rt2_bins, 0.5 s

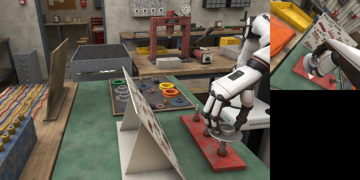R 488 553 133, 0 -1 -100, 100 -3 0, 47, tips 21 32 176, 33 99 178, 10 100 178, -15 61 79, -31 60 72. Base. Camera 854 1090 501, -12 -92 -37, -99 14 -3

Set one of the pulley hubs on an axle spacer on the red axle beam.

0 128 128 105 128 128 128 194 128 128 128 128 128 128 128 128 128 128 128 128 128 128 128 128 128 128
